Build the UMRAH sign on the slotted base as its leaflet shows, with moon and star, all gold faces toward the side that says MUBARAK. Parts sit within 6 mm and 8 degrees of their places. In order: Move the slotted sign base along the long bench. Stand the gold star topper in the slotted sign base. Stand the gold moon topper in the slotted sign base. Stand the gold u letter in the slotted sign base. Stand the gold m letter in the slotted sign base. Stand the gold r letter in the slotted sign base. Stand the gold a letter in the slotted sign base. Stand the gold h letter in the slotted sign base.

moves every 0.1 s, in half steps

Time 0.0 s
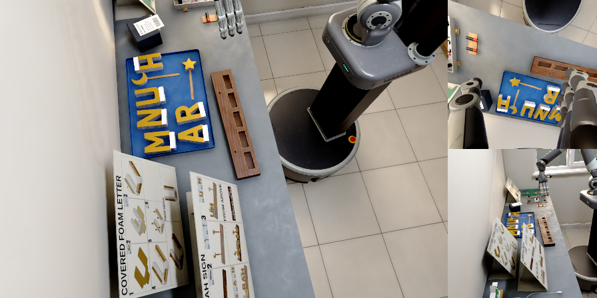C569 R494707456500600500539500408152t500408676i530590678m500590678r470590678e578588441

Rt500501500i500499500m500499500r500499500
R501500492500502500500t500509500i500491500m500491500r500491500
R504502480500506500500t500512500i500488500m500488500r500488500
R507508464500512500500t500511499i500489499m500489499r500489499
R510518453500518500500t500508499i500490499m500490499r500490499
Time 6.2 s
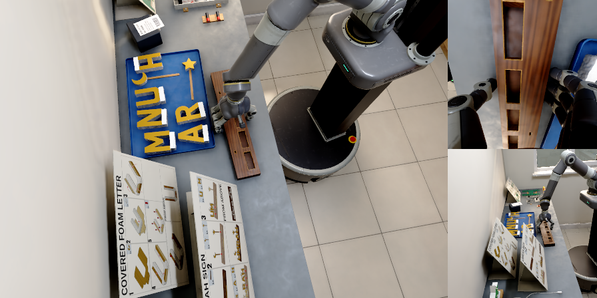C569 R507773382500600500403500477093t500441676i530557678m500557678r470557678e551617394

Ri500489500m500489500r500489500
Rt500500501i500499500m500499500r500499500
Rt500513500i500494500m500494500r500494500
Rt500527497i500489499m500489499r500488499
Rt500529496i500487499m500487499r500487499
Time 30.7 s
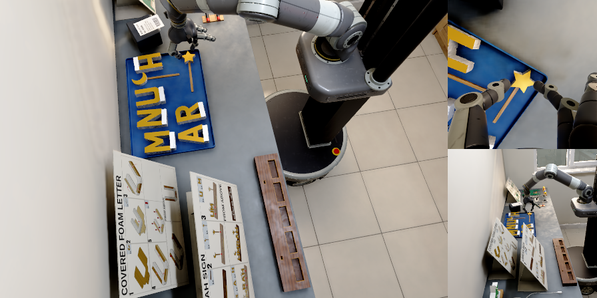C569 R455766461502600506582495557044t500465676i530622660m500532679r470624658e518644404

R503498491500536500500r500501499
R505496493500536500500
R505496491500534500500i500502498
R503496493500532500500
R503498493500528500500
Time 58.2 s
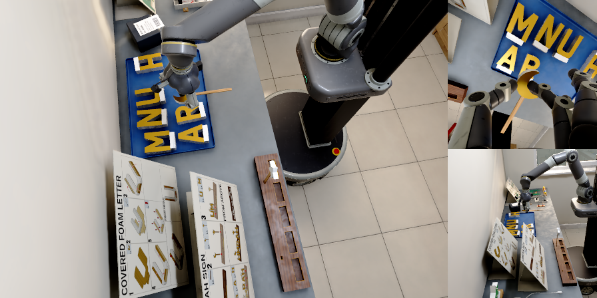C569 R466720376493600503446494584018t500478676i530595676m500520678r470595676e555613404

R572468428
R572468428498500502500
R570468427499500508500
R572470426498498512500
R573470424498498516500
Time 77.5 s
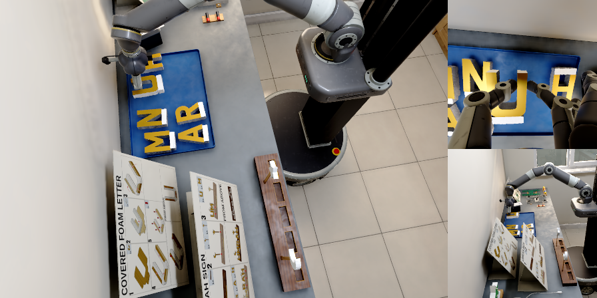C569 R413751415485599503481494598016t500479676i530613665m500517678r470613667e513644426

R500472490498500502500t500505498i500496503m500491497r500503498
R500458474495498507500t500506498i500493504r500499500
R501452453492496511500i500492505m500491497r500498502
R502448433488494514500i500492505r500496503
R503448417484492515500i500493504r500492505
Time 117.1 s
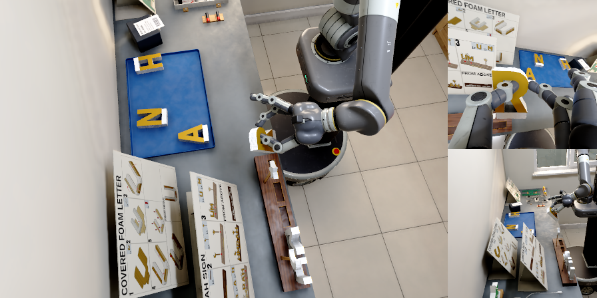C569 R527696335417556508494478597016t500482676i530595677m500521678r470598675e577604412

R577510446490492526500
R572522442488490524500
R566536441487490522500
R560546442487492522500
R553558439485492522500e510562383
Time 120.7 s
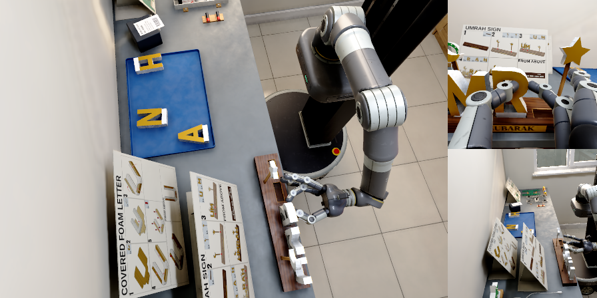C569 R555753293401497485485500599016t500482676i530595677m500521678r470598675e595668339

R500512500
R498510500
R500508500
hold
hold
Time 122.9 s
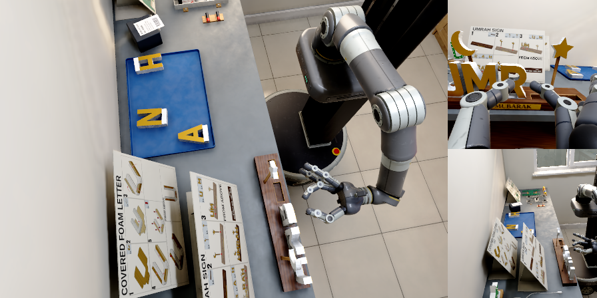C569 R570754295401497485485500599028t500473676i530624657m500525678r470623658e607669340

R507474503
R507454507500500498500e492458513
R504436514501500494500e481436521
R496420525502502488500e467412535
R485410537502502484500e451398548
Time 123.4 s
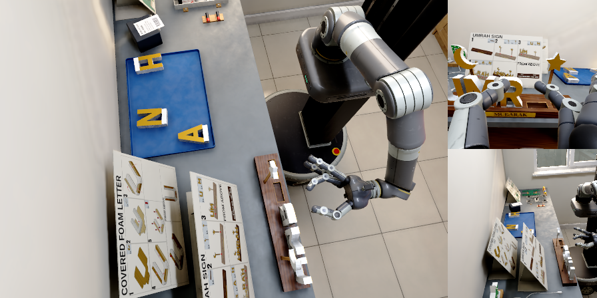C569 R571740298401502485485500599048t500464676i530625657m500534678r470624657e603654345

R467410546503504481500e434394561
R451418552505506479500e424398570
R438432556504510475500e417408579
R430442559504512475500e418416587
R426456556504512475500e433426591
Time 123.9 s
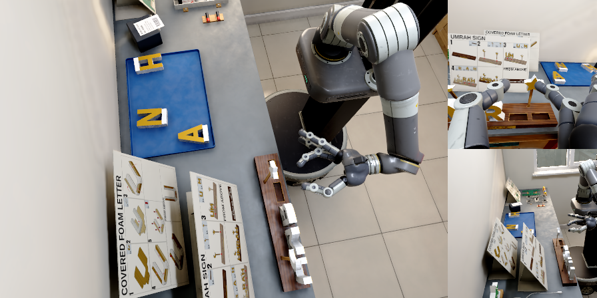C569 R558720313403524491490499600048t500463676i530625657m500535678r470625657e582627366

R425468552504510473500
R425478550504510473500
R422486546504512473500
R422494544504510473500
R423502542502508473500
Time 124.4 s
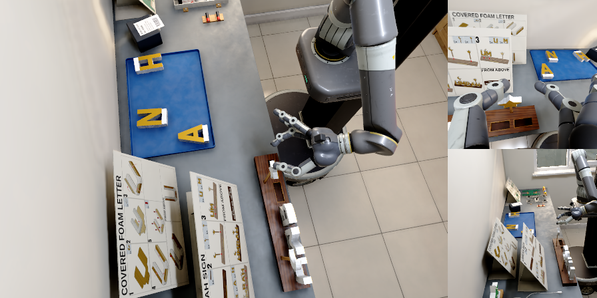C569 R537715327412548501499497600048t500463676i530625657m500535678r470625657e569613391

R423506540502508473500e475476575
R423510538502506471500e477480572
R421516538499504470500
R419520539499502470500
R417526537501498467500
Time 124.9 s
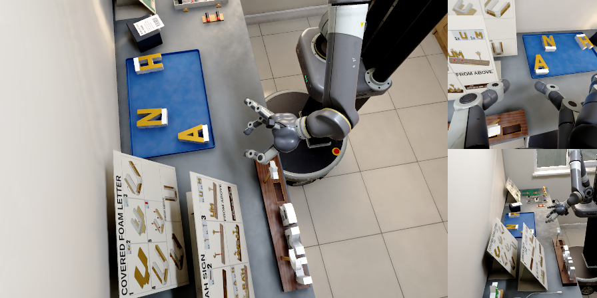C569 R515719338428570505503496600048t500463676i530625657m500535678r470625657e564608410

R415532537501496465500
R411536540499494466500
R411542540499494464500e429522551
R411546540500492464500e407538553
R409550538501492465500e399552552
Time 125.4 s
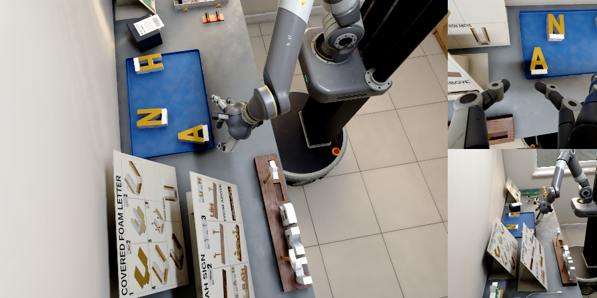C569 R491731348455590503496495600048t500463676i530625657m500535678r470625657e548612424

R411554538501492467500
R415558539501492469500
R417560539502494471500
R421562538502496475500
R429562535503498479500
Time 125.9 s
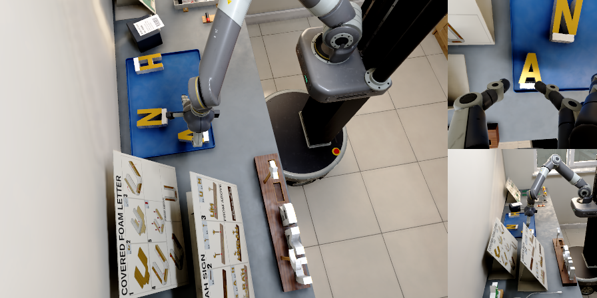C569 R471745358481598502489495599048t500463676i530625657m500535678r470625657e522633435

R438560530504498483500
R453554523502498488500
R468546517501500492500
R481534511501500496500
R491524505502500498500
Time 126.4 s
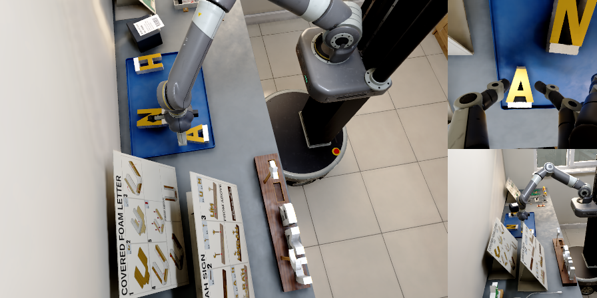C569 R457761365495600505487495599048t500463676i530625657m500535678r470625657e510649436

R496512501
hold
hold
hold
R502506500
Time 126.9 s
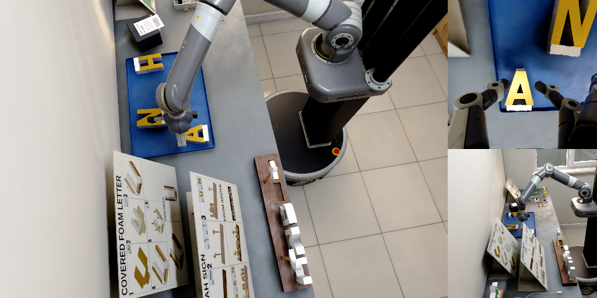C569 R457763365496600505487494599048t500463676i530625657m500535678r470625657e510650435

R502510498
R502512498
R502512498
R504514497
R504514497
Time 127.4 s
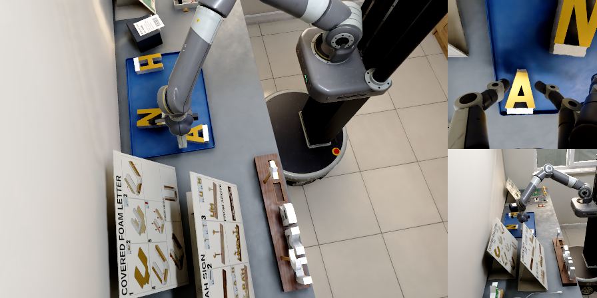C569 R457766365496600505487494599048t500463676i530625657m500535678r470625657e509651434

R502514498
R500514498
R500514500
R500512502
R500512502
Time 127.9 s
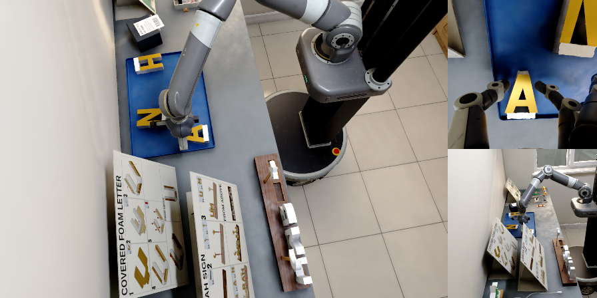C569 R457770364496600505487494599048t500463676i530625657m500535678r470625657e508653434

R500512502
R498508502
R498504502
R500502502
hold
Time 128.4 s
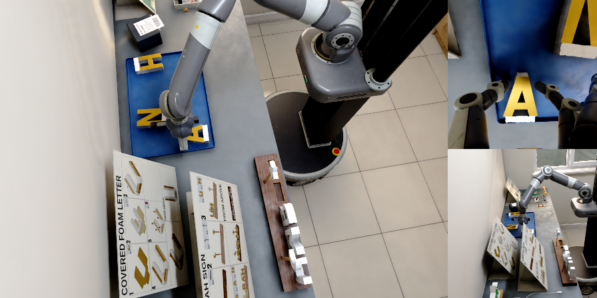C569 R457772365496600505487494599048t500463676i530625657m500535678r470625657e507654434

hold
Rt500505500m500496500
Rm500495500
Rt500505500m500495500
Rt500505500m500495500
Rt500505500m500495500
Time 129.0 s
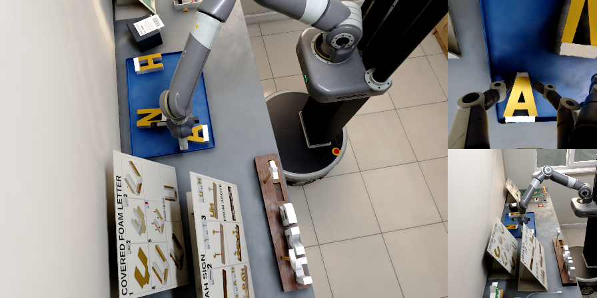C569 R457772365496600505487494599038t500468676i530625657m500529678r470625657e507654434

Rt500505500m500495500
Rt500505500m500495500
Rt500502499i500499501m500497499r500499501
Rt500502499i500495505m500496499r500495504
Ri500493506r500493506
Ri500493506r500492506
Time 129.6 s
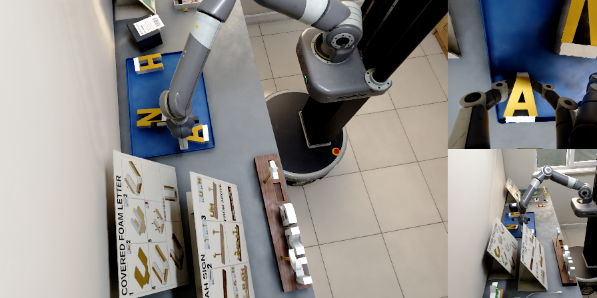C569 R457772365496600505487494599032t500471676i530621660m500527678r470621660e507654434

Ri500496503r500493505
Ri500496503
hold
R500494500i500497502r500498501
R500484500
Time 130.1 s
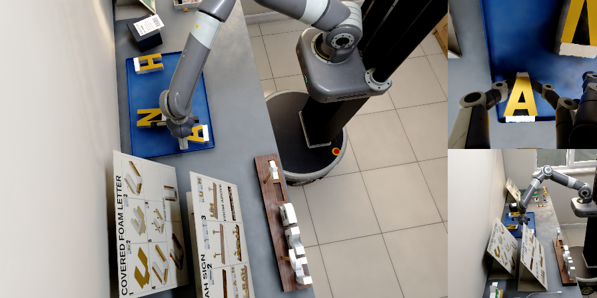C569 R457771365496600505487495599032t500471676i530615665m500527678r470613665e507654434

R500472500
R500462502
R502452502
R504444501e514476512
R508444501
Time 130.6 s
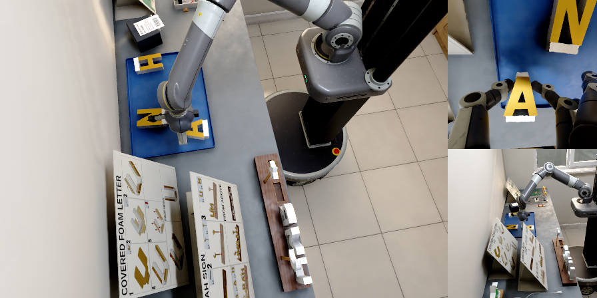C569 R458758365495600505487495599032t500471676i530614666m500527678r470613666e511648436

R506452501
R506462501500500498500
R504472499
R502486500
R500496500
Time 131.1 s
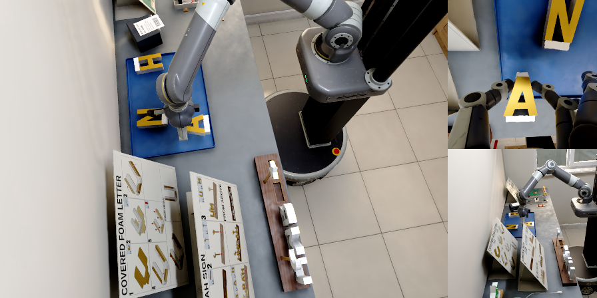C569 R459751365496600505487495599032t500471676i530614666m500527678r470613666e514643437

hold
hold
R506488499t500503499i500499501m500495498r500500501
R514476496499500504500t500505498i500494504m500492497r500497502
R533468491499500508500i500492505m500491497r500494504
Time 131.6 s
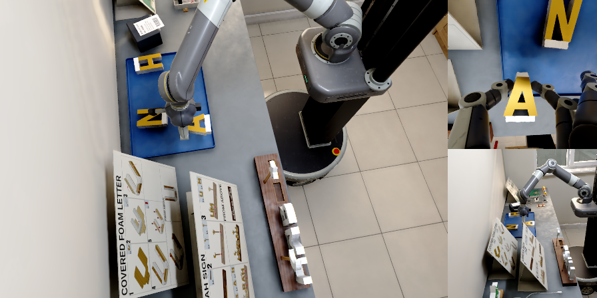C569 R461747365494600504487495599031t500472676i530611668m500526678r470611667e515641437

R552464486500500512500t500506499i500492505r500492505
R574462479499502518500t500506499i500492505r500492505
R590462478500502524500i500492505r500492504
R598464481505504530500i500493504m500491498r500492504
R600466479507506531500r500493504
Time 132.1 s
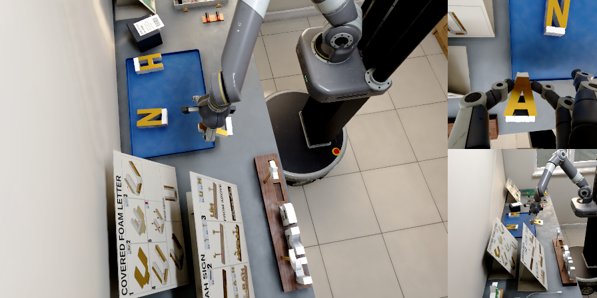C569 R481738360475597505490492599031t500472676i530600674m500526678r470601673e534621433

R596468479507506533500e597436449
R593472484507506533500i500498501r500496502
R587474485509506533500
R584474483511506533500
R582476481509504533500
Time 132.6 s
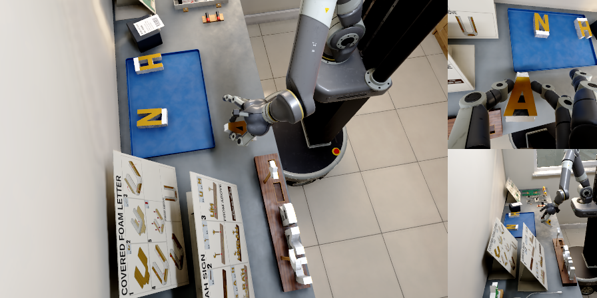C569 R506730355446583514500483599031t500472676i530597676m500526678r470595676e559608418

R580478484507502533500
R580480484505498532500
R578482482505496532500e509510450
R576482480501496530500e502514445
R573484477498492529500e511514442
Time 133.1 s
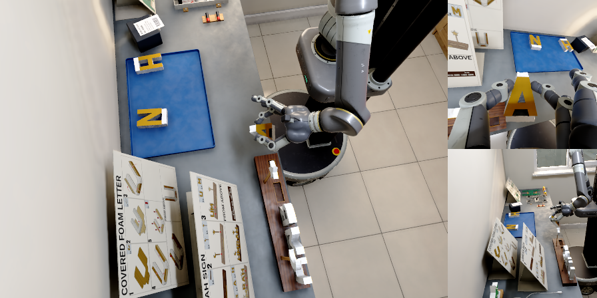C569 R529723349421559514503481598031t500472676i530597676m500526678r470595676e566608405

R573488475496490529500
R572492471492490528500
R570494465492488528500
R566502457490488528500
R561508446488488526500
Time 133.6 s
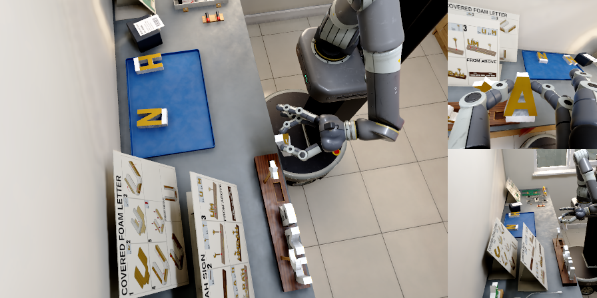C569 R548721339407537500496489599031t500472676i530597676m500526678r470595676e574614385

R551522434488488526500e539560397
R543536423488488528500e546578388
R528550419488490528500e552588393
R512558421490492526500e550594405
R498560436491494522500e539590423
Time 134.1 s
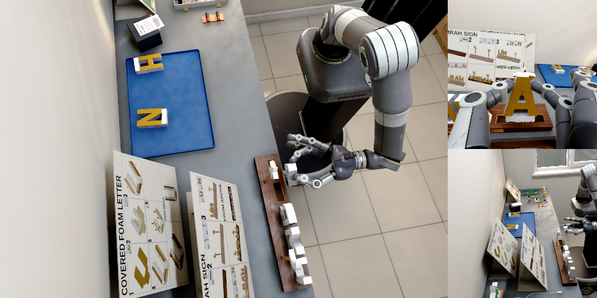C569 R556732317401511490489498599031t500472676i530597676m500526678r470595676e587635357

R490558451495496517500e525580439
R487552466498496512500e515566455
R485544478499498508500e507554469
R486534488499498504500e499538480
R489524496
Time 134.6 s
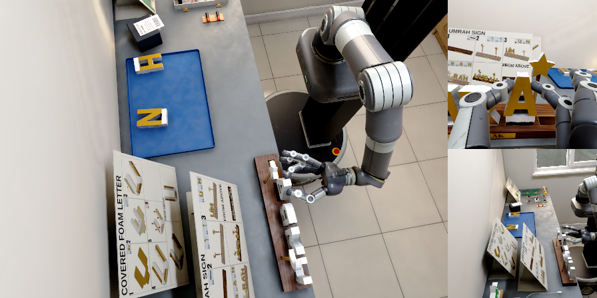C569 R553744309401501488488499599031t500472676i530597676m500526678r470595676e591653346

R494514499
hold
R498500502
hold
hold
hold
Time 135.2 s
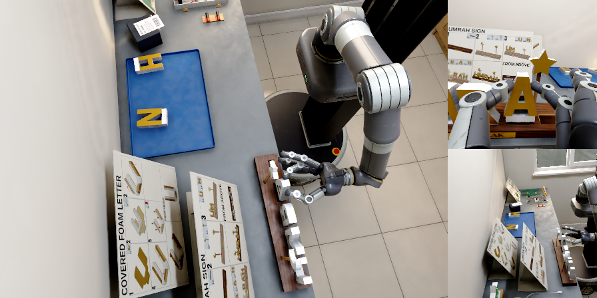C569 R552745309401502487487499599031t500472676i530597676m500526678r470595676e591654345

R500506500499500504500
R500512500497500509500
R502518500
R500516500
R500512502
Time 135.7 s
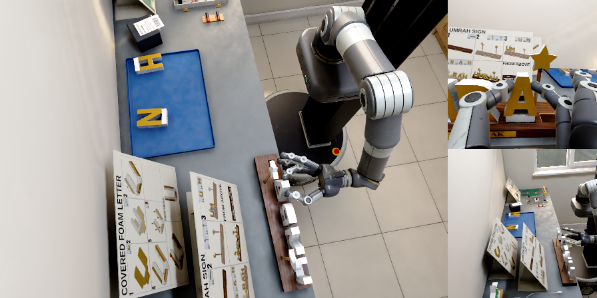C569 R552748309401498487487500599031t500472676i530597676m500526678r470595676e594658343

R500510502
hold
hold
R500500500
hold
hold
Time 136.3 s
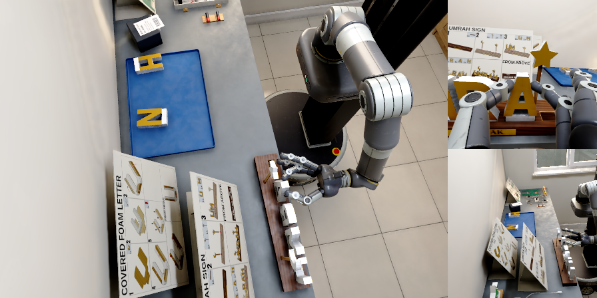C569 R552750309401498487487500599031t500472676i530597676m500526678r470595676e594659342

R500504500
R500510500
R500512500e497514494
R500512500e495514495
R500510502500502500500
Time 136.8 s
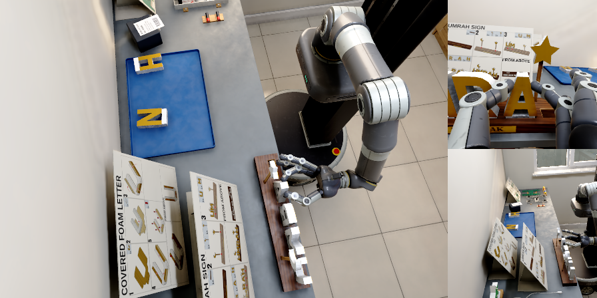C569 R552752309401498487487500599031t500472676i530597676m500526678r470595676e594662341

R500506500
R500502500
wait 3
Rt500503499m500496499
Rt500499500m500499500
R508498501t500498500m500501500
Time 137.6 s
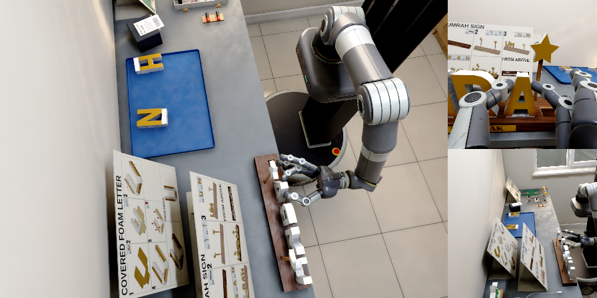C569 R552753309401498488488500599032t500472676i530597676m500526678r470595676e594663341

R517498504t500497500m500503500
R529500504t500496500m500504500
R537500506t500492500i500508496m500508500r500509496
R546496507i500516491r500519490e535498503
R548492507i500516490r500520488e531498503
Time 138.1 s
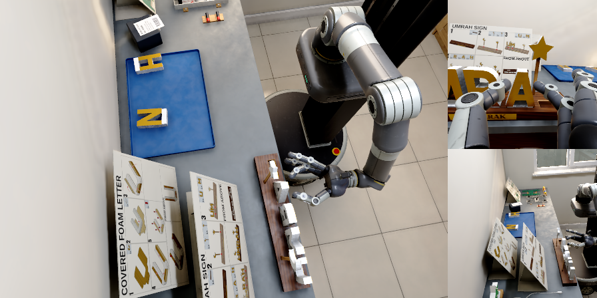C569 R560753311401498488488499599043t500466676i530601674m500532678r470599674e602662341

R537494504i500512491r500516489
R527496502i500506495r500513490
R512496502i500508494
R504498501i500508494r500506495
hold
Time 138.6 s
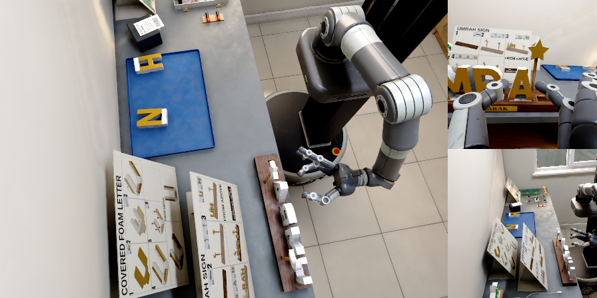C569 R567752311401498488488500599050t500462676i530616665m500535678r470623659e606662342

Ri500505496r500502498
Rt500504500i500507494m500496500
R502488502t500512500m500489500
R504474501t500503499i500503497m500495499r500499501
R506454501t500502500i500502498m500498500r500501500
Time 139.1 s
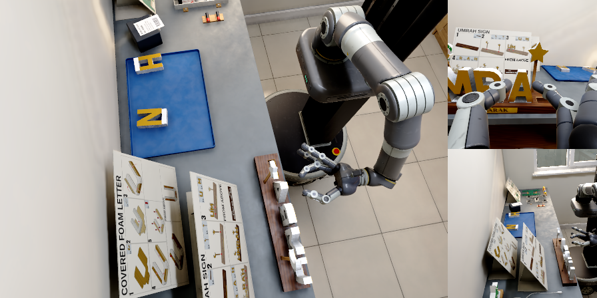C569 R568749311401498488488500599036t500469676i530624658m500528678r470624657e607659343

R504434499t500502500m500499500
R490416498t500505499i500499500m500494499r500498502
R473406494t500502500i500501499m500498500r500499501
R454408493t500501500m500498500
R438414493t500504499i500498502m500495499r500499500
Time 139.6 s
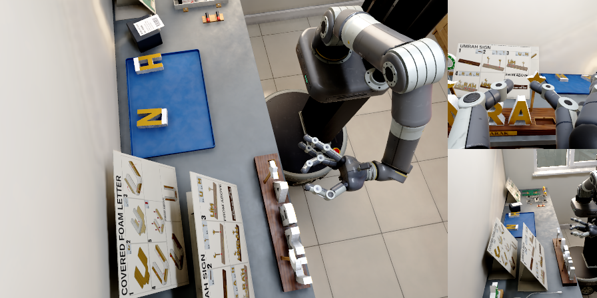C569 R563726310401498488488499599032t500470676i530625657m500526678r470624658e602640354

R422426496t500500501i500500501m500499500r500501499
R413436499t500503499i500498502m500496499r500499500e429454541
R408450504t500501501i500501499m500501501r500502498e427462538
R402460507t500502500m500498500r500501500e431468539
R399468513510498497500m500501501r500502499e426468548
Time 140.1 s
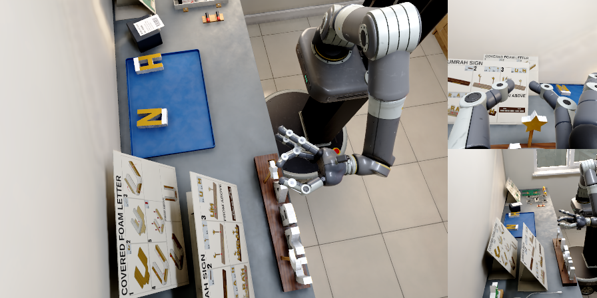C569 R538710310401498488488500599027t500473676i530622660m500523678r470624657e583628365

R396474520521498493500i500504496e422466560
R395482526529498490500e425466568
R397490530534496487500m500501500e432466573
R400494536536492486500i500503497e443466579
R401500543536490486500
